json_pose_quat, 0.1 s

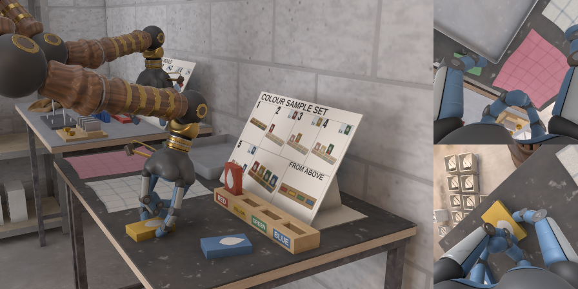R 536 -391 22, -37 -13 -92, 88 28 -39, 0, tips 0 20 147, 34 0 180, 0 -23 110, -41 -1 183. L 659 240 136, 0 0 -100, 0 -100 0, 94, tips 0 139 161, 67 0 179, 0 26 113, -67 0 179. Base. Camera 374 -1431 487, 28 92 -26, 96 -30 -1
{"right": {"position": [0.536, -0.391, 0.022], "rotation": [0.114, -0.579, -0.790, 0.163], "gripper": 0.000, "thumb": [0.000, 0.020, 0.147], "index": [0.034, 0.000, 0.180], "middle": [0.000, -0.023, 0.110], "ring": [-0.041, -0.001, 0.183]}, "left": {"position": [0.659, 0.240, 0.136], "rotation": [0.001, -1.000, 0.000, 0.001], "gripper": 0.094, "thumb": [0.000, 0.139, 0.161], "index": [0.067, 0.000, 0.179], "middle": [0.000, 0.026, 0.113], "ring": [-0.067, 0.000, 0.179]}, "base": [0.000, 0.000, 0.000]}

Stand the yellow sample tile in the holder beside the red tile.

{"right": {"position": [0.535, -0.390, 0.020], "rotation": [0.118, -0.579, -0.790, 0.161], "thumb": [0.000, 0.030, 0.134], "index": [0.022, -0.001, 0.175], "middle": [0.000, -0.025, 0.111], "ring": [-0.035, 0.001, 0.182]}, "left": {"rotation": [0.000, -1.000, 0.000, 0.001], "thumb": [0.000, 0.138, 0.161], "index": [0.068, 0.000, 0.180], "middle": [0.000, 0.026, 0.114], "ring": [-0.068, 0.000, 0.179]}}
